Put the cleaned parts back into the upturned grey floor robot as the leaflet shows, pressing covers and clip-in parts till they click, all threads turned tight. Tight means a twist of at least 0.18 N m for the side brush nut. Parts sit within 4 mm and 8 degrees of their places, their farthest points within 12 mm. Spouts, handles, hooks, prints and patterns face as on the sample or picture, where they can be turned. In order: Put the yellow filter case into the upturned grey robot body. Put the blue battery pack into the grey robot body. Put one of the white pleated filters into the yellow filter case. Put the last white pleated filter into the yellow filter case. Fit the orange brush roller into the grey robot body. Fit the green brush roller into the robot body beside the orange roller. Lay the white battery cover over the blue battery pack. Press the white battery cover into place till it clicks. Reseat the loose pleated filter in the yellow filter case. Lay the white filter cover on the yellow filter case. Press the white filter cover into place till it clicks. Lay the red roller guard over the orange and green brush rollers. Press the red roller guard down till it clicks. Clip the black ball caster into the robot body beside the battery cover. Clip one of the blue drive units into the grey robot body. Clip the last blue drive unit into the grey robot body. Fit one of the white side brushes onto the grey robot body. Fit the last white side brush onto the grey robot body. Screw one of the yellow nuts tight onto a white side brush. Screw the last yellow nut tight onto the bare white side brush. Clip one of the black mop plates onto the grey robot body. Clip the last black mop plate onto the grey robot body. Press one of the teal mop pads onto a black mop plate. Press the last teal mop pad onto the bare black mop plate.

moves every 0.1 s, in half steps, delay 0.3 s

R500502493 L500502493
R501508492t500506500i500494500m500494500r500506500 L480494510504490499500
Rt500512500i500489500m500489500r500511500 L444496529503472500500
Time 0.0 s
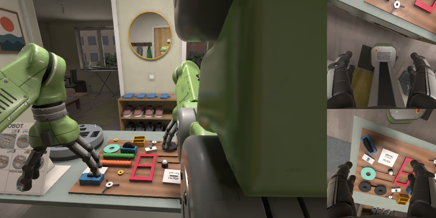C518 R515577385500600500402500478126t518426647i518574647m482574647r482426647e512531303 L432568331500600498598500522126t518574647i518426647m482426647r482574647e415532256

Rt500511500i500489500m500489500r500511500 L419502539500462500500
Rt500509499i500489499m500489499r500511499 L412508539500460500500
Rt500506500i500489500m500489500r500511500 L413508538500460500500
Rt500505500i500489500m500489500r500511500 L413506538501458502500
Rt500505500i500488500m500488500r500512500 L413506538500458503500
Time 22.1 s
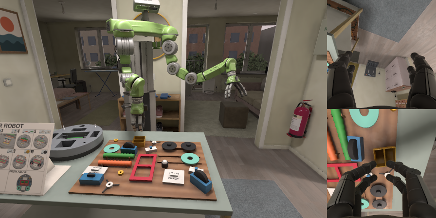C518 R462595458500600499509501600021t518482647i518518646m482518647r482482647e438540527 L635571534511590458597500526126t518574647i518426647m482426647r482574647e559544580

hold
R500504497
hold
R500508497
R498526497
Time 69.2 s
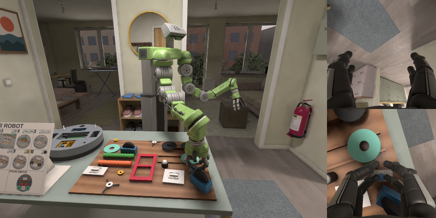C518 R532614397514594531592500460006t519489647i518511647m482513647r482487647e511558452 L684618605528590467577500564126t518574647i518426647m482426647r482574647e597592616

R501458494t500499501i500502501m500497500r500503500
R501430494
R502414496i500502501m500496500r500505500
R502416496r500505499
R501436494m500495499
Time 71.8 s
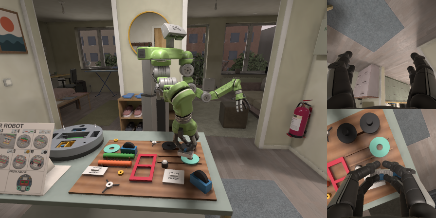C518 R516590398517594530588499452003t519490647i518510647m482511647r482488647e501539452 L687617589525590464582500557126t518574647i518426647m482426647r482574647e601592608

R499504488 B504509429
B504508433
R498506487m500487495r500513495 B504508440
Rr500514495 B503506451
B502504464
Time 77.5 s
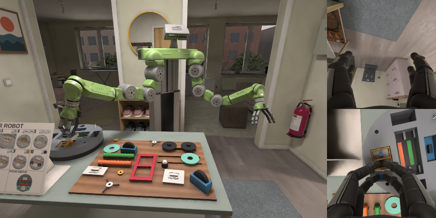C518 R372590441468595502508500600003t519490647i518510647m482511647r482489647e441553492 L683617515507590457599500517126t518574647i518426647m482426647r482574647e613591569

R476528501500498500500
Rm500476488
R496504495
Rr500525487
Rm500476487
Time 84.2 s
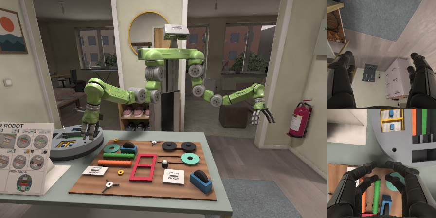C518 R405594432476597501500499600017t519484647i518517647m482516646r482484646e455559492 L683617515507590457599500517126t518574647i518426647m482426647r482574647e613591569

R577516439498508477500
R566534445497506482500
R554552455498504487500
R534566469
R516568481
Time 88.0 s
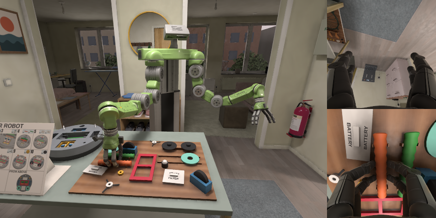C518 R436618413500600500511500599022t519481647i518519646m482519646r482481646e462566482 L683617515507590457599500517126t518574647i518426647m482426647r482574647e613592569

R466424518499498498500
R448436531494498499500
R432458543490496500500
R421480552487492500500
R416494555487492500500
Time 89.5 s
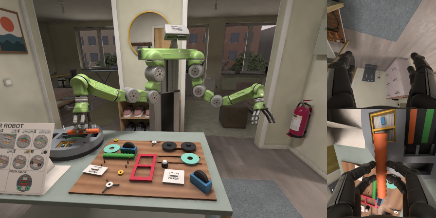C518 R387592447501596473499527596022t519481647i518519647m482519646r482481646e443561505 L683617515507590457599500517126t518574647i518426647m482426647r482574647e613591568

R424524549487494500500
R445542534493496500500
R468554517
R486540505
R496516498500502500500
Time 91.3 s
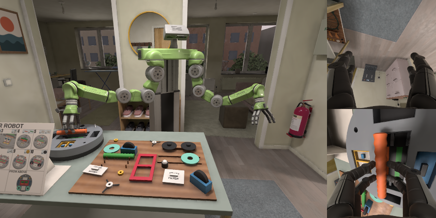C518 R363600464503592461494539592022t519481647i518519647m482519646r482481646e429564516 L683617515507590457599500517126t518574647i518426647m482426647r482574647e613591568

R498532497t500510496i500487495m500489497
R498528497
R498518497
hold
hold
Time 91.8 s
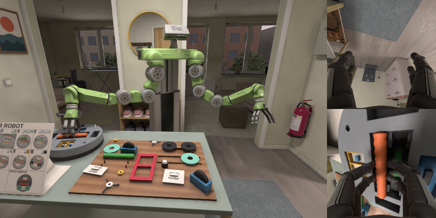C518 R363607464503592461493539592022t519481646i518519647m482519646r482481646e429567516 L683617515507590457599500517126t518574647i518426647m482426647r482574647e613591568

R497506500t500505498i500493498m500494498r500506498
R497506502t500499500i500499500m500499500r500501500
R495506504i500501500m500501500r500499500
R496506505t500499500i500502500m500503500r500499500
Rt500499500i500503500r500499500
R495506504m500504500r500500499
R495498506i500504500m500505500
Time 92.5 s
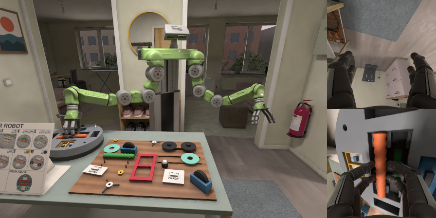C518 R363608464503592461493539592024t519479647i518519647m482519647r482479647e429568516 L683618515507590457599500517126t518574647i518426647m482426647r482574647e613591568

R496488511t500501499i500505500m500506500
R496484511i500505501m500506501
R496484508i500505501m500506501
R497490502
Ri500500499m500499500
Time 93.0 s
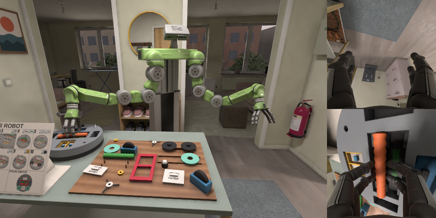C518 R363606466503592461493539592026t519478647i518520646m482520646r482477646e429567517 L683618515507590457599500517126t518574647i518426647m482426647r482574647e613592568

Rt500499501i500499500
hold
R501500494t500497500i500502500m500502500r500497500
R513478488m500502500
R529456478t500498500e521480502
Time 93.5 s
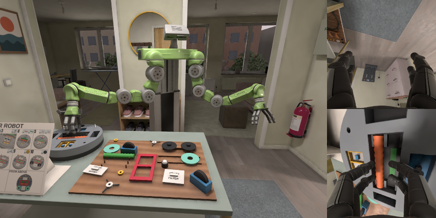C518 R363603468503592461493539592030t519478646i518523646m482524647r482478646e429566517 L683618515507590457599500517126t518574647i518426647m482426647r482574647e613591568

R552458463507504500500e538478494 Le502496509
R574474452514508499500
R584492445519508498500
R585498443517506500500
R585504443517506500500
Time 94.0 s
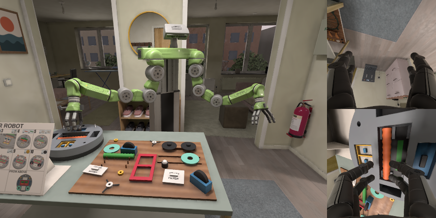C518 R370596463503593463494537592034t519475646i518525646m482525647r482475646e433563516 L683617515508590457599500517126t518574647i518426647m482426647r482574647e613591569

R585504443517506500500
R585504443516506498500
R587504442514506499500
R587506442514506499500
R587506442516506498500
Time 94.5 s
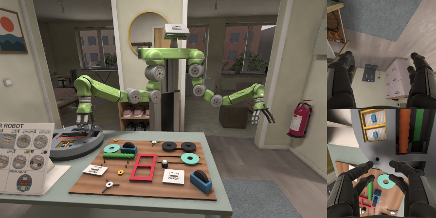C518 R394594450500598478500522598035t519475647i518525646m482525647r482475646e447563508 L683618515507590457599500517126t518574647i518426647m482426647r482574647e613591568

R584508442518506497500
R581516444516508498500
R571534451513506498500e533492480
R557554460509504498500e528504491
R534566472504502499500e524518505
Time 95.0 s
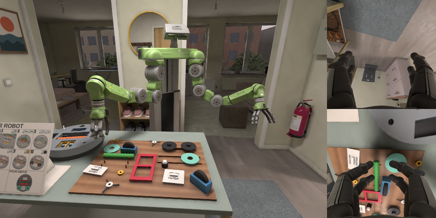C518 R418594436500600492506508600035t519475647i518525646m482525647r482475646e456560498 L683618515507590457599500517126t518574647i518426647m482426647r482574647e613591569

R516566485e515532514 Le505500506
R504544492
hold
hold
hold
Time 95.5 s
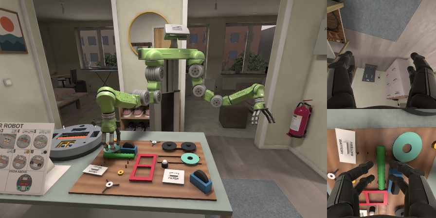C518 R431607428500600500510500599035t519475647i518525646m482525647r482475646e462564493 L683618515507590457599500517126t518574647i518426647m482426647r482574647e613591569

R499526496
R498548494500502500500
R498554494
R498544494
R499528496
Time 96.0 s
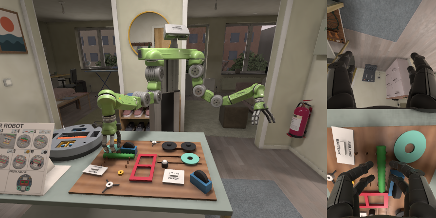C518 R432610428500600500510500599035t519475647i518525646m482525647r482475646e462566493 L683618515507590457599500517126t518574647i518426647m482426647r482574647e613591569

hold
R498506497
hold
Rt500503500i500498500m500497500r500502500
Rt500505500i500495500m500495500r500504500
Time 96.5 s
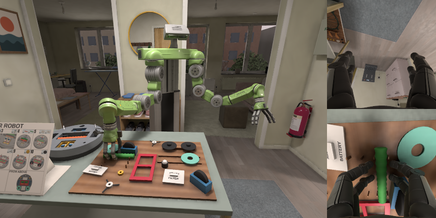C518 R432618428500600500511500599035t519475647i518525646m482525647r482475646e462571494 L683617515507590457599500517126t518574647i518426647m482426647r482574647e613591569

Rt500505500m500495500
Rt500505500i500495500m500495500r500504500
Rt500505500i500495500m500495500r500504500
Rt499500500i500498500m500500499r500504501
Rt500501499m500498499r500499500
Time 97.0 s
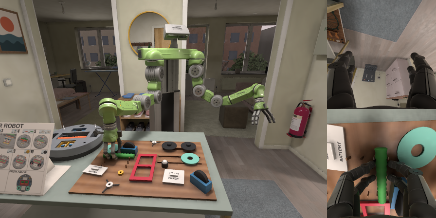C518 R431618428500600500511500599026t519479647i518521646m482521647r482478646e462571494 L683617515507590457599500517126t518574647i518426647m482426647r482574647e613591569

Rt500505498i500494498m500493498r500504499
Rt500510497i500489496m500488496r500510496
Rt500511496i500486495m500485495r500513495
R498500494
R498472494
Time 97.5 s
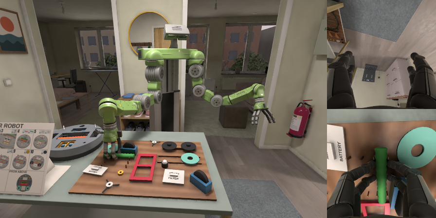C518 R431618428500600500511500599024t518480647i518520647m482520647r482480646e462571494 L683618515507590457599500517126t518574647i518426647m482426647r482574647e613591569

R496440495
R488418501
R478412507
R456422518504498499500
R436440531507496500500
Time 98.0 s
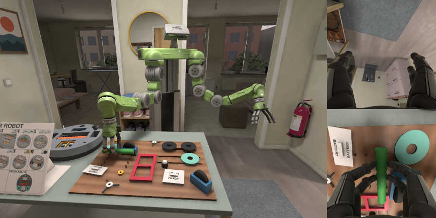C518 R431609428500600499511501599022t518482646i518519646m482519646r482481646e462567494 L683618515507590457599500517126t518574647i518426647m482426647r482574647e613591569

R417464540507494500500
R406486545507492500500e465468524
R403498548507492500500e460484520
R403504548507492500500e460484520
R402504549507494500500e456488518 Le503494508
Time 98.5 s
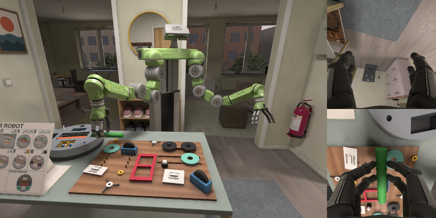C518 R415592437500600503507497600022t518482646i518519646m482519646r482481646e455552494 L683618515507590457599500517126t518574647i518426647m482426647r482574647e613591569

R402504549507494500500
R400506547507492502500
R400506547507492502500e453486518 Le503496508
R400504547506494501500e449486516
R400504547506494501500
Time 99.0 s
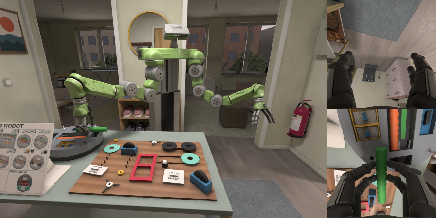C518 R389591452501600509500491600022t518482646i518519646m482519646r482481646e442550496 L683618515507590457599500517126t518574647i518426647m482426647r482574647e613591569

R402512546508492501500
R408520541507492502500
R432540529
R458556514502498503500
R480544500
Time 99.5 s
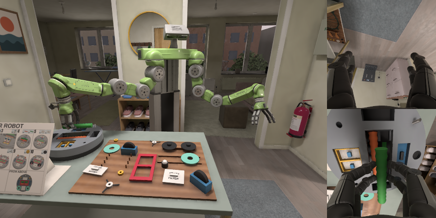C518 R364592466501599516494484599022t518482646i518519646m482519646r482481646e426545497 L683617515507590457599500517126t518574647i518426647m482426647r482574647e613591569

hold
hold
hold
hold
hold
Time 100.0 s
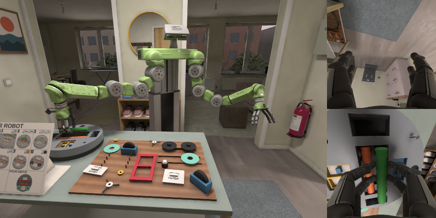C518 R356600470499598517492483598022t518482646i518519646m482519646r482481646e420548498 L683618515507590457599500517126t518574647i518426647m482426647r482574647e613591569

R491516494
R490526493500498500500
R491532492
R492530493
R496520495
R495510496
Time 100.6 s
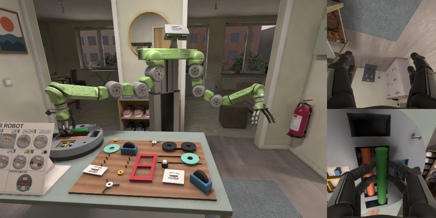C518 R356603470499599517492483598022t518482646i518519646m482519646r482481646e420550498 L683617515507590457599500517126t518574647i518426647m482426647r482574647e613591569

hold
hold
hold
hold
R495504494
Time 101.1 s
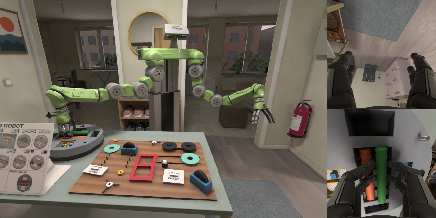C518 R356606470499599517491483598022t518482646i518519646m482519646r482481646e420552498 L683617515507590457599500517126t518574647i518426647m482426647r482574647e613591569

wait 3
Rt500505499i500493498m500493498r500506498
Rt500499500i500499500m500499500r500501500
Ri500501500m500501500r500499500
Rt500499500i500502500m500502500r500499500
Rt500499500r500499500
Rm500502500
Rt500498500i500501500r500499500
Rr500499500
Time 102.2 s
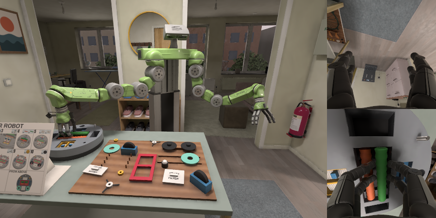C518 R356606470499599517491483598025t518480647i518521647m482520647r482480646e420552498 L683617515507590457599500517126t518574647i518426647m482426647r482574647e613591569

R495498494
R496488491
R496482491
R496480491r500499500
R494486492
